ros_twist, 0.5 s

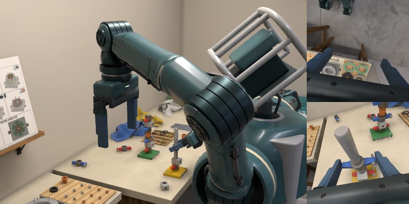R 461 -440 953, 83 1 -56, 0 -100 -1, 75. L 286 303 1308, 0 0 -100, 0 100 0, 110. Base. Camera -123 951 1605, 43 -86 -29, -90 -45 0

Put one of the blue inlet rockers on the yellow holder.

right_twist: {linear: {x: 0.000, y: 0.002, z: -0.068}, angular: {x: 0.01, y: 0.01, z: 0.01}}
right_gripper: {position: 0.086}
left_twist: {linear: {x: 0.000, y: 0.000, z: 0.000}, angular: {x: 0.00, y: 0.00, z: 0.00}}
left_gripper: {position: 0.110}
cmd_vel: {linear: {x: 0.000, y: 0.000}, angular: {z: 0.000}}
